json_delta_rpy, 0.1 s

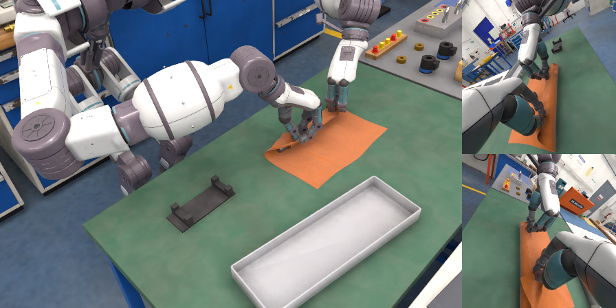R 780 34 48, 2 0 -100, 58 82 1, 0, tips 18 53 151, 29 65 155, 5 65 154. L 791 196 53, 0 0 -100, -41 91 0, 0, tips 23 -55 151, 34 -70 155, 6 -64 152. Camera 1264 -672 744, -54 52 -66, 74 67 -7

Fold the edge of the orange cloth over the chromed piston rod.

{"right": {"position": {"x": -0.1, "y": 0.0, "z": 0.0}}, "left": {"position": {"x": -0.1, "y": 0.0, "z": 0.0}}}
